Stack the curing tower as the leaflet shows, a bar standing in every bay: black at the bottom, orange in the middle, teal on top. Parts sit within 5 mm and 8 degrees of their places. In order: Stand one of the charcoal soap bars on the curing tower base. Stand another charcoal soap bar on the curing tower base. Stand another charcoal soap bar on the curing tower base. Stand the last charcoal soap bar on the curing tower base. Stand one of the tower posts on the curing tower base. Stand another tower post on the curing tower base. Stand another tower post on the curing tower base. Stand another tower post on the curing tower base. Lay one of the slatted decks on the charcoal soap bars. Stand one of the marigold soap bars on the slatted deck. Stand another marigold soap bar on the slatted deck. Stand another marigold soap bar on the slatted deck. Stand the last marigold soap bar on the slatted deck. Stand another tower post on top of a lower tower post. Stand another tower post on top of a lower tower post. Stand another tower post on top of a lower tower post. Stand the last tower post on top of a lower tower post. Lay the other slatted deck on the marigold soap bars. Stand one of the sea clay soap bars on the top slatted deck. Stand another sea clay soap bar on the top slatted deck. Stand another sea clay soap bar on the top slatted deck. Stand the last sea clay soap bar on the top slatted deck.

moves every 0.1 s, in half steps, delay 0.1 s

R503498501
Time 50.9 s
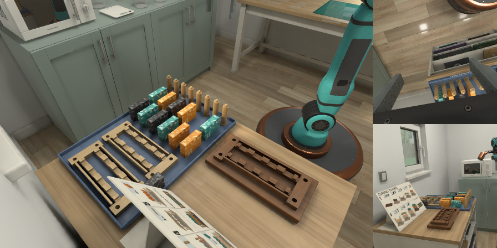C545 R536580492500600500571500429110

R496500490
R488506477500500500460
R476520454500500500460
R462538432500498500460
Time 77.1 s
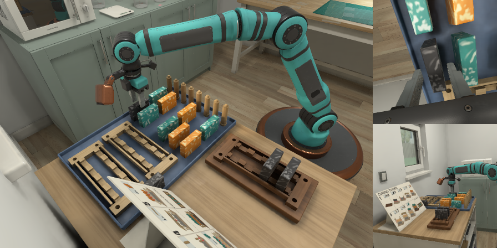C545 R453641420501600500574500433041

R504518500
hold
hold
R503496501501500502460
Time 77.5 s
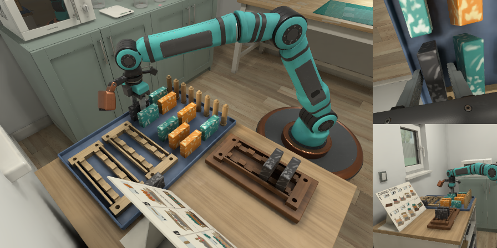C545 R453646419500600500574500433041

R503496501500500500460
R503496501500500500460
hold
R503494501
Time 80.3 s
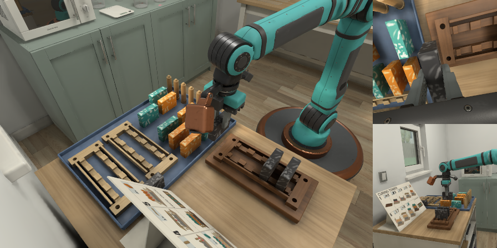C545 R530621369499600500575501434024

R606532433
R600532437
R580530447
R556524462
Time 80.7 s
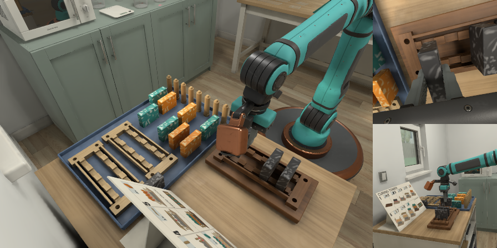C545 R548627357499600500575501434024

R532514480
hold
hold
hold
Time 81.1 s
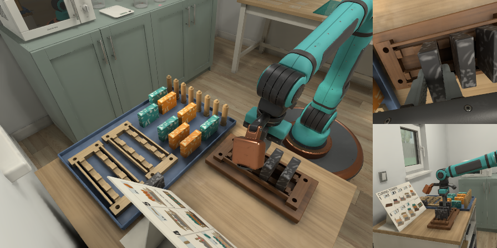C545 R555631352500600500575500434024

R501498502
hold
hold
R499498503
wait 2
R501498502
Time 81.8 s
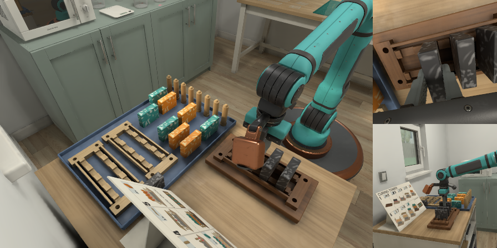C545 R555631352500600500575500434024

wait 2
R501506502
R501514502
R503520501
R503520501
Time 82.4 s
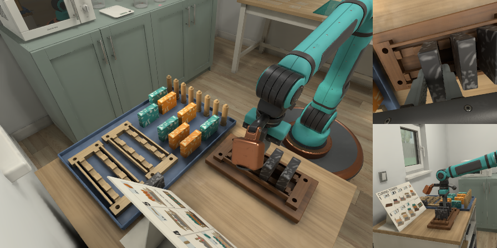C545 R555633352500600500575500434024

R503516501
R501512502500500500514
R501506502
hold
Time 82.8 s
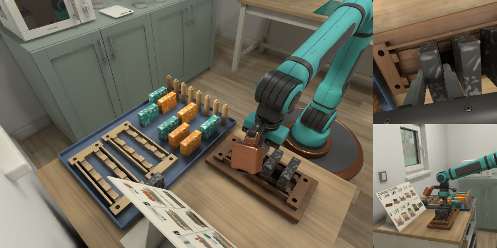C545 R555636352500600500575500434038

hold
R501496502
R501480502
R501462502
R495446503500502500500
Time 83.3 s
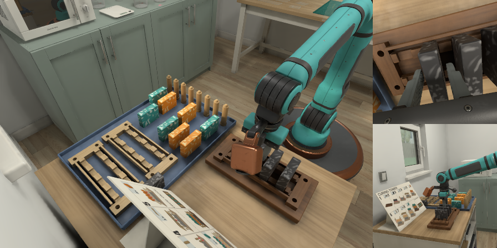C545 R555636352500600500575500434038

R487442506502506499540
R469452510502518496540
R455464514504530495540
R438474518506538494536
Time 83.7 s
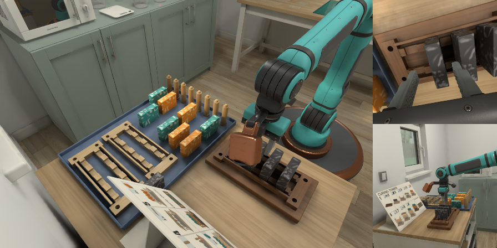C545 R553627353501600501573500431068

R427476520507542493500
R419478518506544491500
R415478516506546491500
R415480511505546490500
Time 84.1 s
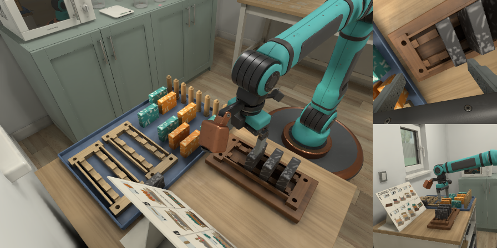C545 R541623355506600503554500416104

R414480507505546490500
R411482502504544491500
R412484496504544491500
R412486492504544491500
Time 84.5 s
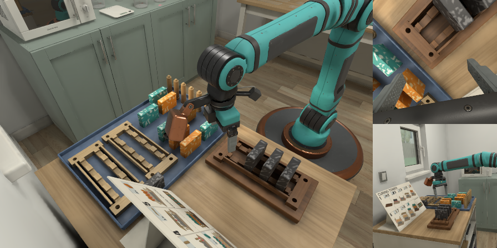C545 R526620357513599503529499404104

R413488486502544489500
R414490481501546490500
R416492475501546490500
R417494470499546491500
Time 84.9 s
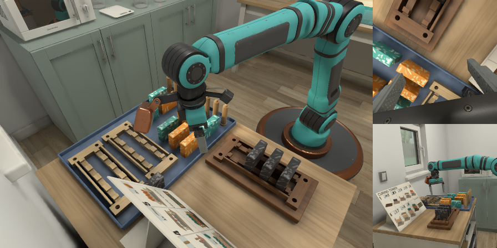C545 R510618355520598500503500400104

R418498464498544489500
R420502460498544489500
R423506457496544490500
R425510453496546490500
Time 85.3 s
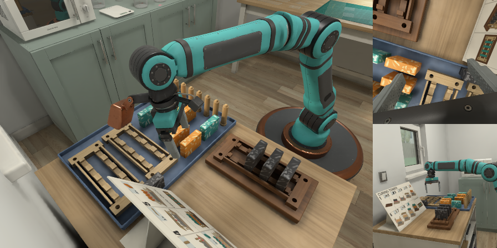C545 R496618349525597494476500403104

R427516449495546492500
R430526445494544490500
R434536445494544490500
R443550448495542492500
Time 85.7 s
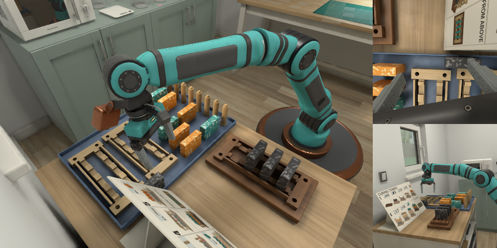C545 R482621340527595484450500413104

R453560456494538494500
R471560469495526496500
R484552482
R495534492
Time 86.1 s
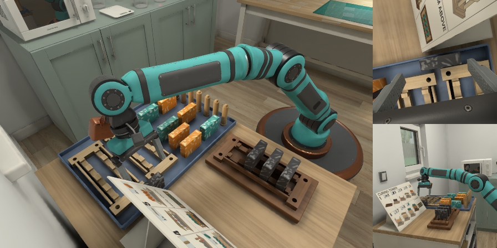C545 R473630333527593475432500427104

hold
hold
hold
hold
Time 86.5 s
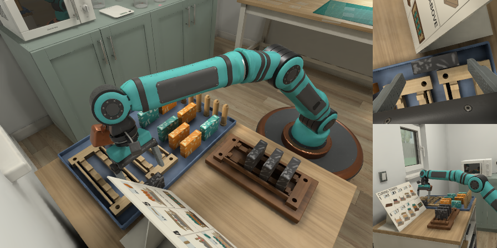C545 R472635331527593474431500428104

hold
hold
R504494500
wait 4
R505512497500502500500
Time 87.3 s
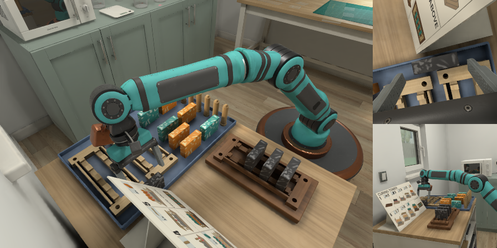C545 R473635331527593474431500428104

R509528492
R515544486
R518550484
R516544485
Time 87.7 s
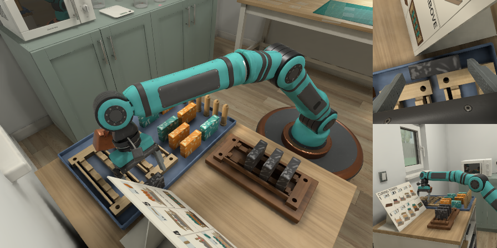C545 R474640330527593474430500428104

R512534490
R508518495
hold
hold
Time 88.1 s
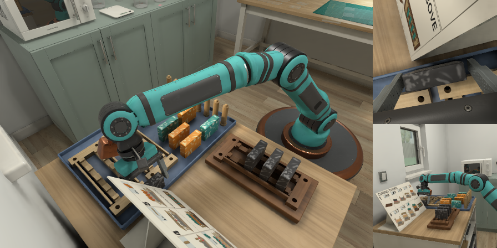C545 R475646328527593474430500428104

R503496501500500500460
R503496501500500500460
R503496501500500500460
R503498501500500500490
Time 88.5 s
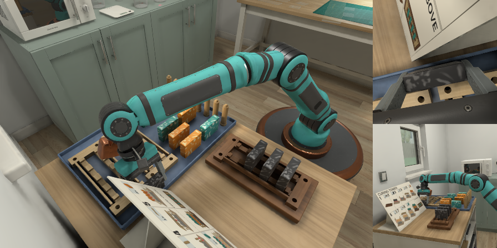C545 R476646328527593474430500428086

R503494501500500500490
R499480506501500502490
R495460510
R492432517
R496412527
